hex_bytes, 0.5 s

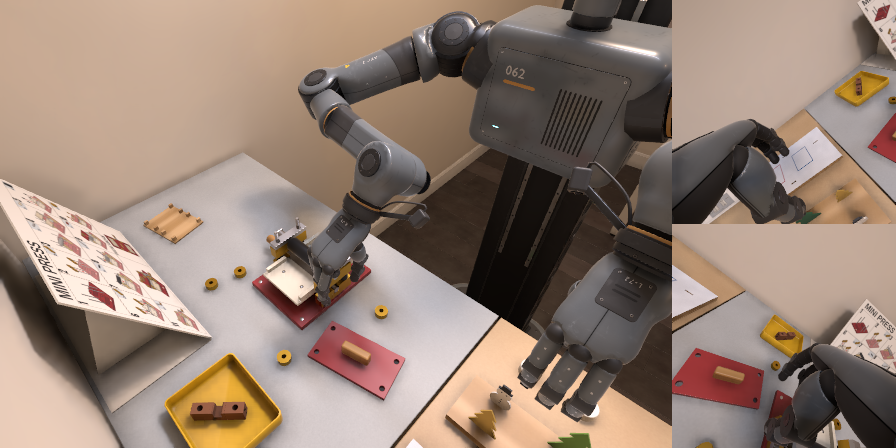R -11 554 441, 0 100 2, -80 1 -60, 33, tips 17 14 123, 27 83 125, 6 44 75, -13 40 66. L 225 410 217, -1 100 1, 71 0 71, 58, tips 17 -9 124, 27 -84 125, 6 -84 125, -16 -84 121. Base. Camera 666, -2 68 73, 100 3 0

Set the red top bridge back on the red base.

B7194EA397EE81984EBE88018008018007C7801800800800800800800800800800800800800656800800800800800800800800800800800800800800800
